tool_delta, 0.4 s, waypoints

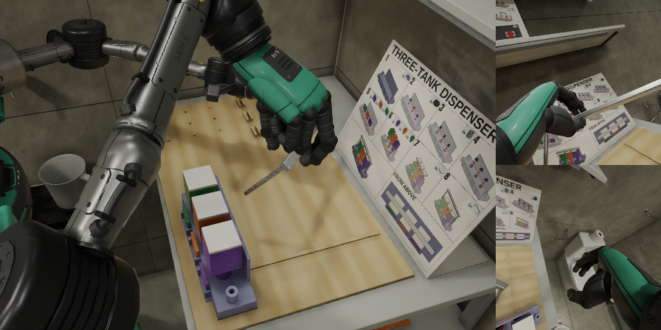R 55 346 409, 0 100 0, 89 0 -46, 32, tips 15 24 125, 24 70 125, 6 70 125, -10 40 66, -22 39 60. L 133 510 682, 66 63 -42, -68 73 3, 4, tips 13 -36 125, 24 -54 125, 6 -57 125, -10 -42 56, -22 -41 51. Base. Camera 729, 0 68 73, 100 0 0

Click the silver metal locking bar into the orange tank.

R569482512500501522501t500500500i500500500m500501500r500499500l500500500 L530479488524520516496t505477491i498510496m500509496r500500501l500500500 B500500501
